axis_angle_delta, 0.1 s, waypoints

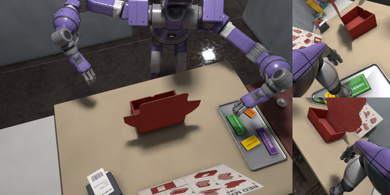R 413 -430 973, 0 0 -100, 69 72 0, 75, tips 15 2 124, 21 91 125, 4 91 125, -13 93 122. L 549 336 947, 0 1 -100, -43 90 1, 72, tips 15 -3 124, 21 -90 126, 4 -90 125, -13 -91 122. Base. Camera 1082 -75 1889, -51 -5 -86, -6 100 -2

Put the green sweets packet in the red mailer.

right position: 0.0 0.0 0.0; rotation: 0.70 0.72 -0.01 0.6; gripper: 7.4; thumb: 0.0 0.0 0.0; index: 0.0 0.0 0.0; middle: 0.0 -0.1 0.0; ring: 0.0 -0.1 0.0
left position: 0.0 0.0 0.0; rotation: -0.32 -0.93 0.21 0.1; gripper: 7.2; thumb: 0.0 0.0 0.0; index: 0.0 0.0 0.0; middle: 0.0 0.0 0.0; ring: 0.0 0.0 0.0
base: 1.7 1.9 -1.5
